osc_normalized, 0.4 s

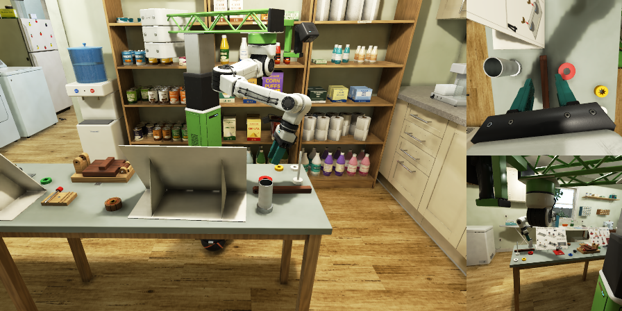R 635 -410 151, -26 -25 -93, -67 74 -1, 44. Base. Camera 1048 -1252 601, -53 73 -43, 81 58 -1

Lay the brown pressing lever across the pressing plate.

[0.163, 0.044, -0.326, 0.023, -0.011, -0.143, 0.07, 0.000, 0.000, 0.000]
